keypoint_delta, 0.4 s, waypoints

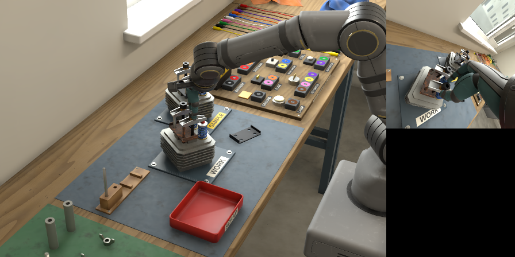R 12 728 1174, -1 100 -1, -16 1 99, 15, tips 13 20 104, 13 58 105, 5 36 62. Base. Camera 887, 1 55 83, 100 -2 0

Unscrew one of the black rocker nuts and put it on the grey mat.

R499501498467501511536500495t500500500i500500500m500500500 B500500500
